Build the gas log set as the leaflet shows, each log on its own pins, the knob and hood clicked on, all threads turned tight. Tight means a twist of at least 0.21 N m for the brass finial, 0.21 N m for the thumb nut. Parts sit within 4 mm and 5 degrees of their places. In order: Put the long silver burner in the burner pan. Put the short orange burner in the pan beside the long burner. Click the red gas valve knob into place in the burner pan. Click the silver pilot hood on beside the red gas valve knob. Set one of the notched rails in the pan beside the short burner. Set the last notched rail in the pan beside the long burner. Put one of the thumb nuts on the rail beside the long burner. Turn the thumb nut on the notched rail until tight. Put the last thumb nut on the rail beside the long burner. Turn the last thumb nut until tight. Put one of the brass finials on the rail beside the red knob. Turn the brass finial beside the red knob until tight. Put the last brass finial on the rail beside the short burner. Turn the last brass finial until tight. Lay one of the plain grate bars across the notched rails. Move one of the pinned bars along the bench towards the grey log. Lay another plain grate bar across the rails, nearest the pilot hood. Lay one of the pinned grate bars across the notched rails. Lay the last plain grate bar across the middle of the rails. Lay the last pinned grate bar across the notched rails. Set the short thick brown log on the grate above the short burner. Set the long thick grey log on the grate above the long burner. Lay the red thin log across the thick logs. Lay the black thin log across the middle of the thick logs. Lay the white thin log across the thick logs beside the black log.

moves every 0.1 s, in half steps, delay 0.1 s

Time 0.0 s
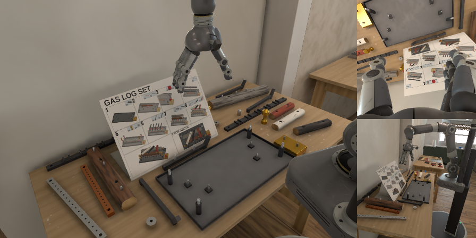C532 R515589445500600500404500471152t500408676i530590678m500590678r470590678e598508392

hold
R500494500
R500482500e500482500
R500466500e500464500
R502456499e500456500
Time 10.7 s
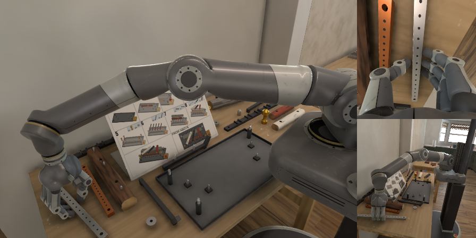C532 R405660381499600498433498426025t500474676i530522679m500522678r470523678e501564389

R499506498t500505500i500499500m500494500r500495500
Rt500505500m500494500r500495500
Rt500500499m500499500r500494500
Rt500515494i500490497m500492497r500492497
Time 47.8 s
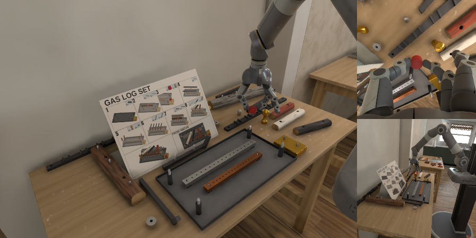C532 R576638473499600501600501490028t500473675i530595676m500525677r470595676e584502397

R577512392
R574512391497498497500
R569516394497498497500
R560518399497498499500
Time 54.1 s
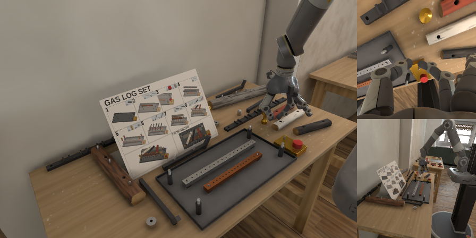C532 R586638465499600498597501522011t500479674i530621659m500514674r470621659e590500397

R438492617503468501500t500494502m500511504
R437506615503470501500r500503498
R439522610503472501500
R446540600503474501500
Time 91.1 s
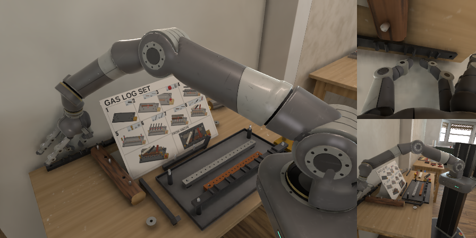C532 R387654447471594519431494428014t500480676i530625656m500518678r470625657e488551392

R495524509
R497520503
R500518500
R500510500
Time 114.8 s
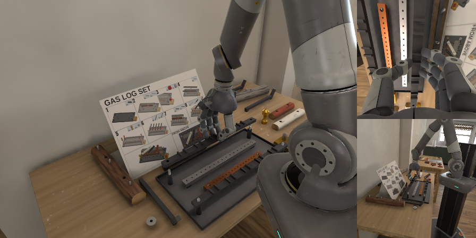C532 R526637430491599496442498581017t500479675i530519678m500519678r470519677e545491373

R503510497507500501500
R503508497505500502500
R502502499
hold
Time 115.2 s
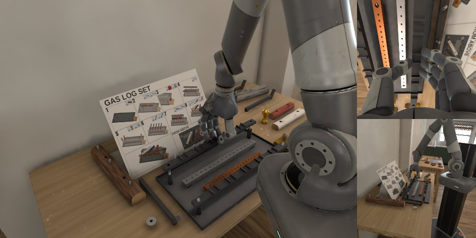C532 R526640430490600500442494581017t500479675i530519678m500519678r470519677e545491374

R499494498500498500500
hold
hold
R502496499
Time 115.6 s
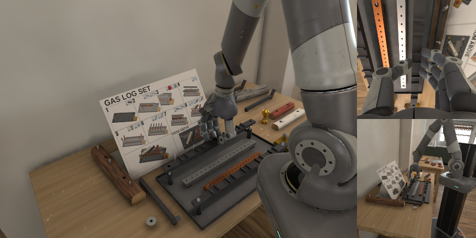C532 R526640430491600500441494580017t500479675i530519678m500519678r470519677e545491374

R501500497
R499502498
R500504500
R500504500
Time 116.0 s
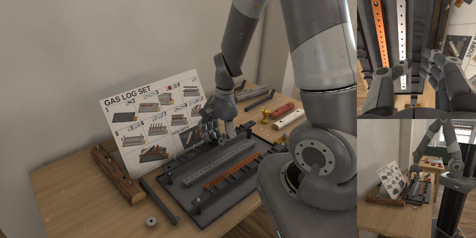C532 R526642430491600500441494580017t500479675i530519678m500519678r470519677e544492375

R500504500
R500506500
R502506499
R502504499
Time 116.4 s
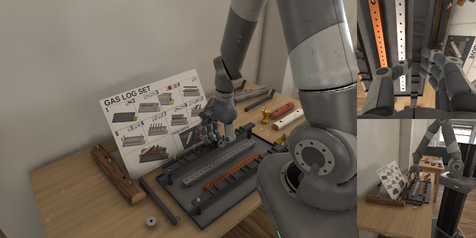C532 R526645430491600500441494580017t500479675i530519678m500519678r470519677e543493377

R502504499
R499504498
R499504498
R500502500
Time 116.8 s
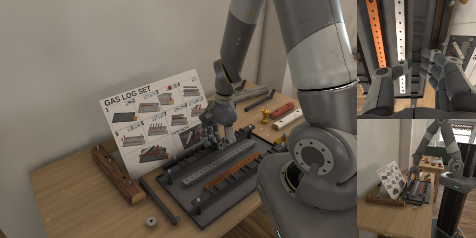C532 R526647430491600500441494580017t500479675i530519678m500519678r470519677e543494379

R502498499
hold
hold
R500500500500500500500t500523490i500485494m500484494r500488496
R500496500t500504498i500497499m500497499r500498499
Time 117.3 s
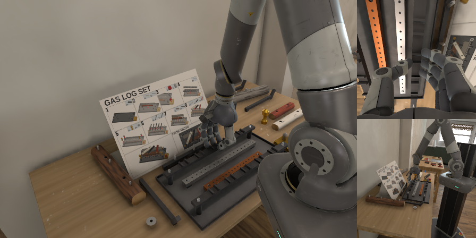C532 R526647430491600501441494580017t500479675i530519678m500519678r470519677e542494379

Rt500499500i500501500m500501500r500501500
R499496498t500498500i500502500m500503500r500502500
Rt500497500i500503500m500504500r500503500
Rt500497500i500504500r500504500
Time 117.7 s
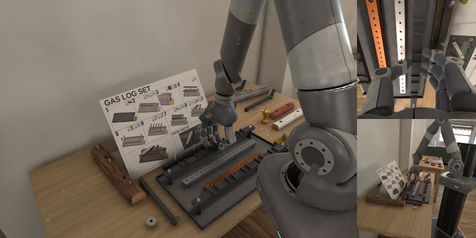C532 R526646430490600501441494580023t500476676i530522678m500522679r470521678e543494378

Rr500503500
Rm500503500r500502500
R502490499t500499500m500502499r500502500
R500474500t500499500
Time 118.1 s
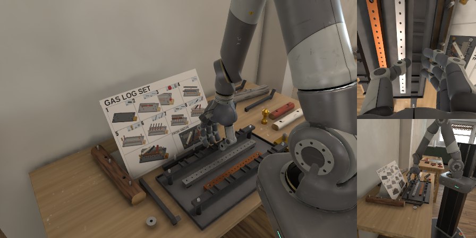C532 R526646430490600500441494580029t500473676i530525678m500525679r470524678e543493378

R500466500
R500466500
R500476500
hold
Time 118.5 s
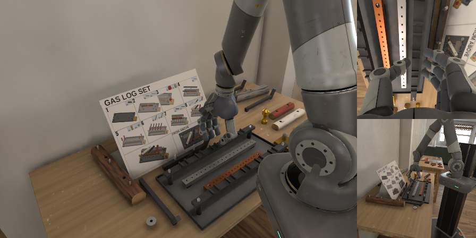C532 R526639430490600501441494580030t500473676i530525678m500526678r470525678e546491372

hold
hold
hold
Rt500499500i500502500r500502501
Rt500489504i500518504m500511504r500515503
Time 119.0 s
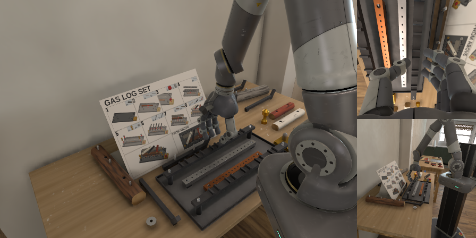C532 R526639430490600500441494580030t500473676i530525678m500526678r470525678e546491372

Rt500467507i500542505m500532506r500550504
Rt500447503i500571494m500552502r500581489
Rt500449498i500573482m500552496r500574482
Rt500465495i500550481m500536494
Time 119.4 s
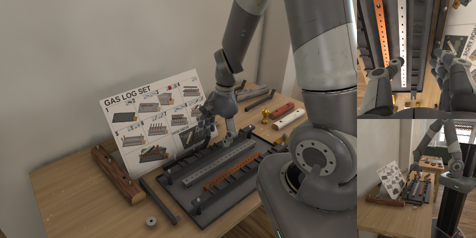C532 R526639430490600500441494580104t500437683i530579681m500565684r470587679e546491372

Rt500478494r500518489
Ri500515489r500513489
Ri500512491r500510492
R497500497500496500500t500502499m500495500
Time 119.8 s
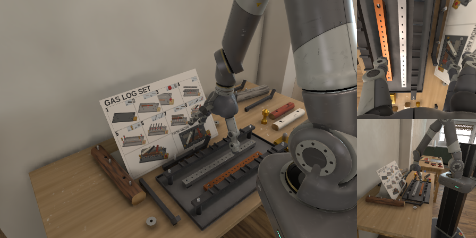C532 R526639430490600500441494580152t500409677i530619662m500590678r470620661e546491372

R487500484502488499500t500511499m500488500
R473500466504476498500m500489500
R452498442504458498500t500509499m500490499
R436500423505442496500t500508499m500490499
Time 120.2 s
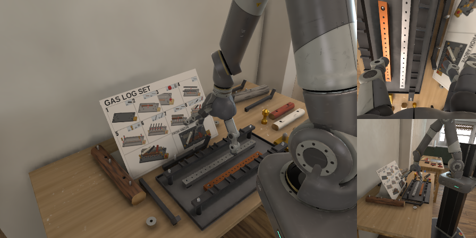C532 R522639424491600501430493571137t500419676i530623658m500579679r470625657e546489368

R424502410505432496500t500507500m500489500
R418502402505426496500t500507500m500488500
R419500399505426496500t500507500m500488500
R417504400503426497500t500507500m500488500
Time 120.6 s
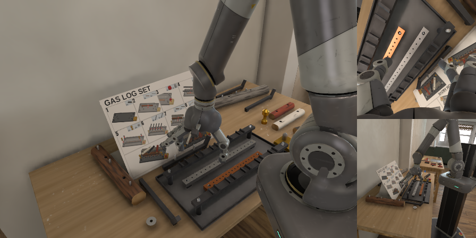C532 R507639407494600501405494531118t500426676i530623658m500567678r470625657e544488362

R418514402501426497500t500507499m500488500
R419524404500428496500t500508499m500488500
R419528404500428496500t500509500m500488500
R420530406501428497500t500509500m500488500
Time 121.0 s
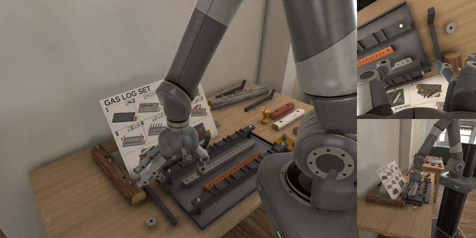C532 R487643382498600501405498468092t500435676i530623658m500551678r470625657e533490357

R427528413499434498500t500510500m500488500
R438524424497444499500t500510500m500488500
R456518445498460501500t500510500m500488500
R474510468498476501500t500511500m500495500
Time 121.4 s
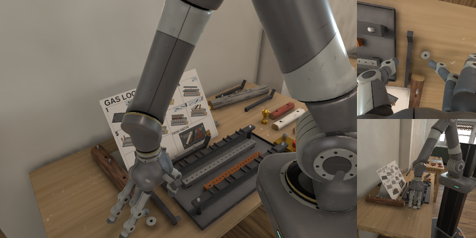C532 R472649363500600500431500428068t500446676i530623658m500537678r470625657e521495355

R488504486498490501500t500512500m500495500
Rt500512500m500497500
Rt500512500
Rt500512500
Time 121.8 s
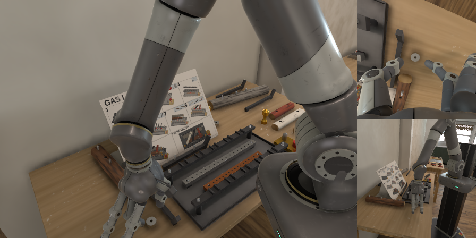C532 R469650360500600500437500423049t500458676i530623658m500530678r470625657e520496355

Rt500510498i500499500m500483495r500498502
Rt500503500i500501499m500499500r500499500
R499500503t500508498i500501499m500491497r500499501
Rt500501500i500505496m500508502r500502498
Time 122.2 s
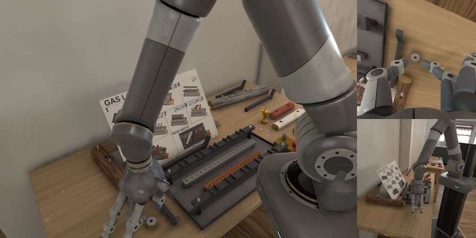C532 R469650360500600500436500423032t500467675i530620661m500523676r470622659e520496355

Rr500504496
Rt500498501i500503497r500503497
Rr500503497
hold
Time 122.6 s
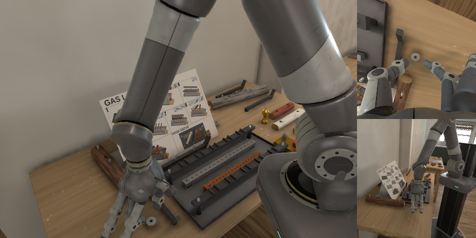C532 R469650361500600500436500423036t500469675i530624657m500528678r470622659e520496355

R501510502
R503526503
R503538501
R502542499502500499500
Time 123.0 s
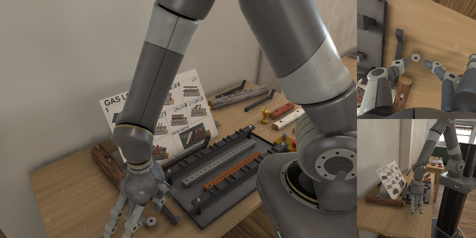C532 R469654361500600500436500423037t500468676i530625657m500529678r470622659e516498357

R500532500
R500516500t500501500r500503497
R501504502t500505500m500496500
R503502501
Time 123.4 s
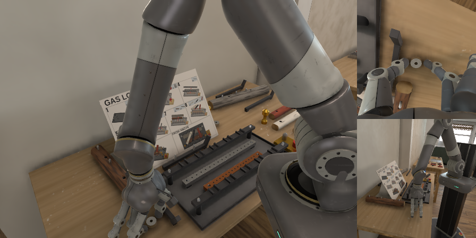C532 R469659361500600500436500423037t500469676i530625657m500529678r470622660e512501357

Rt500505500m500496500r500503497
Rt500505500m500496500
Rt500505500m500496500
Rt500501500m500499500
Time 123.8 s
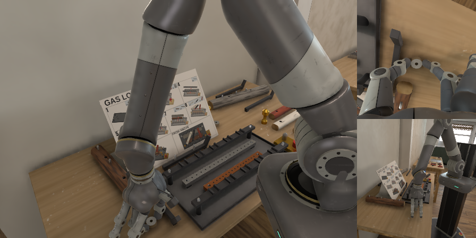C532 R470660361500600500436500423027t500474676i530625657m500525678r470621660e512501357

Rt500505498i500497502m500492497r500502498
Rt500509496i500493506m500484494r500498501
Rt500513495i500493506m500480492r500494504
R501490502i500492506m500481493r500493505
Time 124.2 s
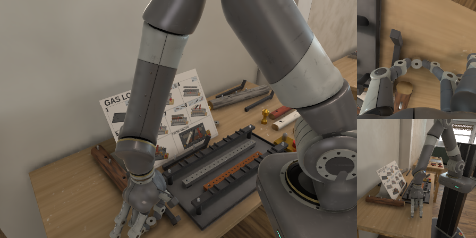C532 R470660361500600500436500423024t500476675i530619661m500523677r470615665e512501357

R501474502t500512496i500492506m500480493r500495503
R505458513500496500500i500492506r500499501
R510444530500490500500i500492505r500501499
R518436553498482501500i500492505
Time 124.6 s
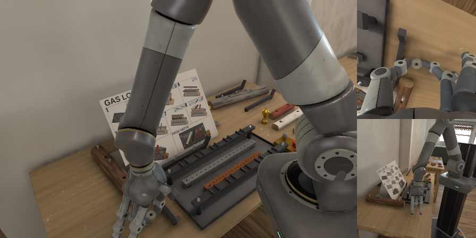C532 R471651364500600501439500421024t500476675i530610668m500523677r470607671e520496357

R524436574498472501500i500492505m500481493r500501499
R530448589500468500500i500492505r500497502
R533464597502466499500i500492504r500495503
R532482593499468498500
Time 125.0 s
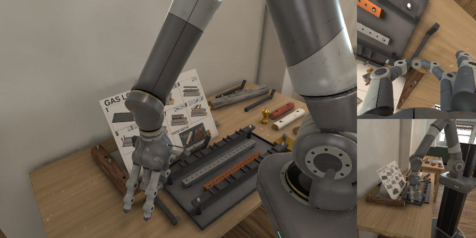C532 R477639383499600500460500408024t500476675i530600674m500523677r470606672e534491363

R528496584499470498500
R522504564502476499500i500497501r500498501
R515506541502486499500
R508504520502492499500i500498501r500498501
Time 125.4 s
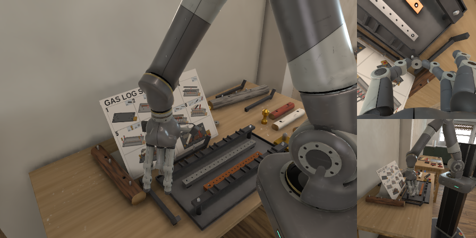C532 R482639398500600500477500403024t500476675i530596676m500523677r470602673e536492369

R501502508
hold
R500500500r500498501
hold
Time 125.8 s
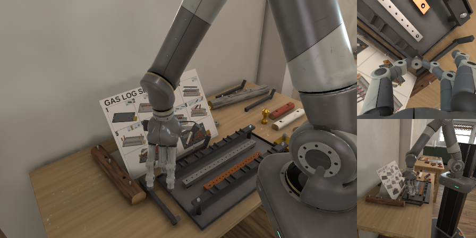C532 R483640399500600500478500402024t500476675i530595676m500523677r470601674e536492370

R502502499
R502506499
R504510498
R502510499
R500510500
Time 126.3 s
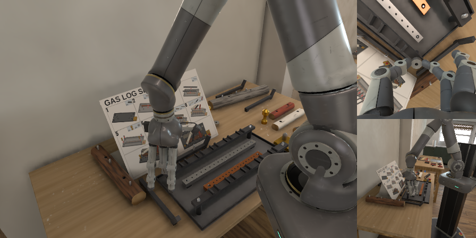C532 R483641399500600500478500402024t500476675i530595676m500523677r470600675e535493370

R500510500
hold
hold
R502500499501508502500
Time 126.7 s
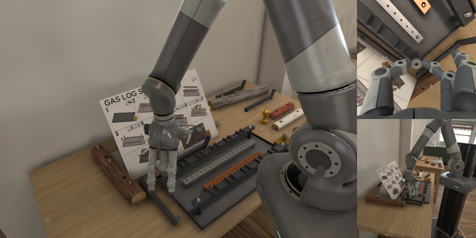C532 R483643399500600500478500402024t500476675i530595676m500523677r470600675e534494371

R502500499501546502500t500514495m500479492r500498500
R502500499500586500500m500478492
R500500500500604500500r500498501
R498500501500608500500r500497501
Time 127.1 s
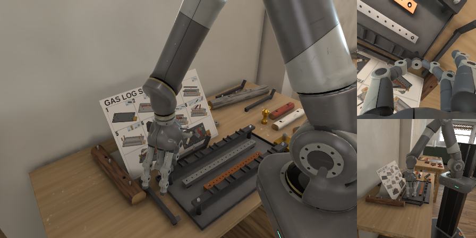C532 R483643399499600501438500422023t500477675i530595676m500523677r470598675e532493368

R498500501500608500500
R501500502500606500500
R501500502500608500500
R501500502499612498500
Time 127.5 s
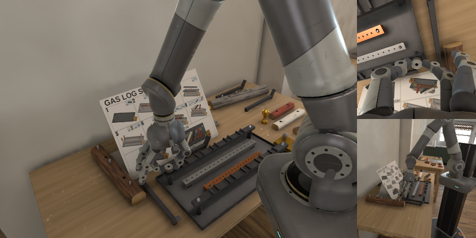C532 R483643398500600501401500483023t500477675i530595676m500523677r470595676e529493364

R502500504499612498500
R502500504500612500500
R503500503502612499500
R503500503499612498500
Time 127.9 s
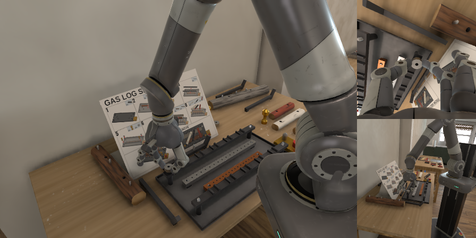C532 R482643399500600500431500572023t500477675i530595676m500523677r470595676e524494358

R503500503499612498500
R505500502500612500500
R505500502500612500500
R507500501499612498500
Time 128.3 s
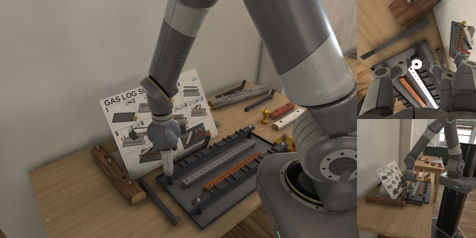C532 R482643399500600500511500599023t500477675i530595676m500523677r470595676e520495353

R506500500499612498500
R506500500500612500500
R506500498500612500500
R506500498499612498500t500512496m500481493
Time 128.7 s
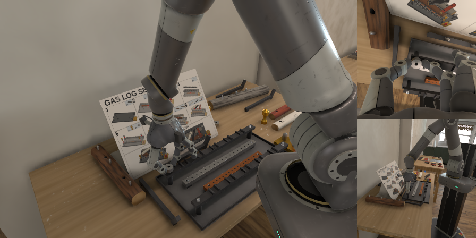C532 R482643400500600500583501556023t500476675i530595676m500522677r470595676e515498346

R505500496499612498500t500506498m500491497
R505500496500610500500t500500499m500501500
R503500497500576500500t500499500m500502500
R501500497500530500500t500498500m500503500
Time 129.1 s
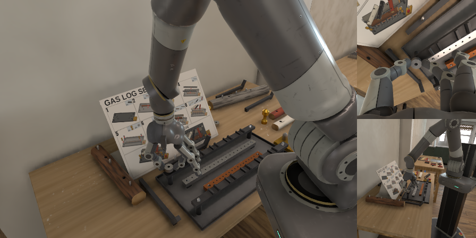C532 R483643399499600500597501477025t500474675i530595676m500523677r470595676e509501338

Rt500497500m500504500
hold
Rt500498500
Rt500498500i500509496m500502500r500509496
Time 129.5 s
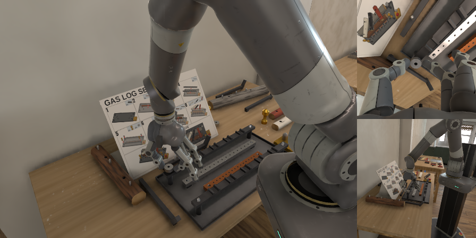C532 R483643399499600500596501471032t500471675i530595676m500526677r470595676e509502337

R500500500499486498500i500518490r500519490
R501500502499444498500i500519489r500520489
R499500503500404500500t500499500i500516489r500516489
R499500503501390502500i500513490m500501500r500511491
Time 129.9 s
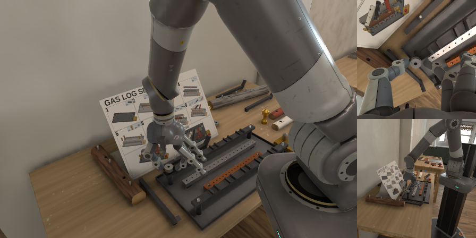C532 R483643399500600499599500511035t500470676i530614666m500528677r470616664e511500342

R499500503500388500500i500510492r500505496
R498500501500388500500r500508493
R498500501500390500500
R500498500500390500500
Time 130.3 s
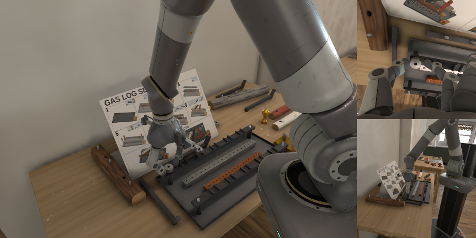C532 R483643400501600500556499583036t500469676i530624658m500529678r470620661e517497349

R499498498500390500500i500501499r500505496
R499500498498390501500
R500500500498390501500
R500500500501390502500
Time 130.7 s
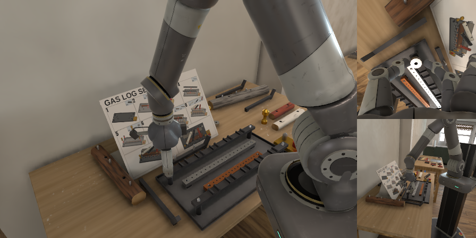C532 R482643400500600500473500596036t500469676i530624657m500529678r470624658e522495356

R500500500500390500500
R500500500500390500500
R500500500498388501500
R502500499498388501500
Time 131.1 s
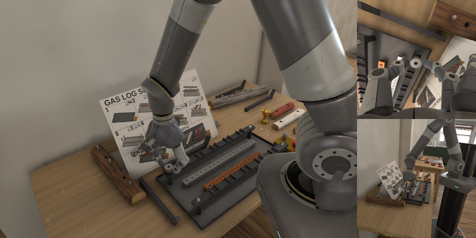C532 R482643399500600500409500542036t500469676i530625657m500529678r470625657e526494362

R500500500500390500500
R500500500500390500500
R500500500498390501500
R500500500498390501500
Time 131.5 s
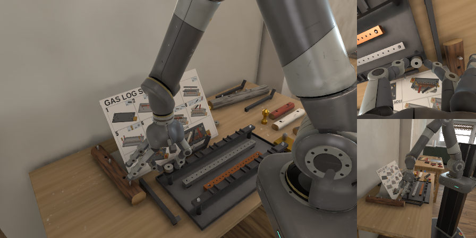C532 R482643399500600500405500467036t500469676i530625657m500529678r470625657e529494366

R500500500500390500500t500504500m500496500
R500500500500390500500
R500500500500404500500t500504500
R500500500500446500500t500504500m500496500
